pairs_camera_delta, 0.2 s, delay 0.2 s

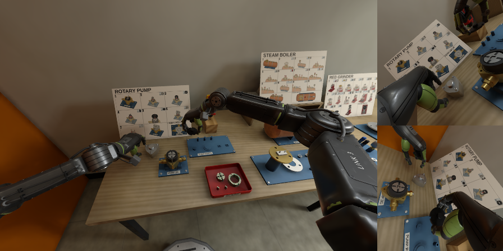R 17 24 619, 0 76 65, -88 -30 36, 45, tips 15 17 124, 24 77 125, 6 77 125, -10 42 56, -22 42 51. L -220 108 592, 7 50 86, -21 85 -48, 23, tips 14 -20 125, 15 -74 125, 7 -44 74, -10 -40 66, -21 -39 60. Base. Head -8 40. Camera 554, 0 -76 -65

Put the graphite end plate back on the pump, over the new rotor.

R: position x=-70 y=+50 z=-70 rotation rx=-0.2 ry=-0.1 rz=+0.0 grip=-15 thumb thumb_x=+1 thumb_y=+13 thumb_z=-2 index index_x=-1 index_y=-7 index_z=-1 middle middle_x=+0 middle_y=-7 middle_z=-1 ring ring_x=+0 ring_y=+1 ring_z=-1 little little_x=+0 little_y=+0 little_z=+0 | L: position x=+0 y=+0 z=+1 grip=-1 thumb thumb_x=+0 thumb_y=+0 thumb_z=+0 index index_x=+0 index_y=+0 index_z=+0 middle middle_x=+0 middle_y=+0 middle_z=+0 little little_x=+0 little_y=+0 little_z=+0 | base forward=+0 left=+0 turn_left=+0.0
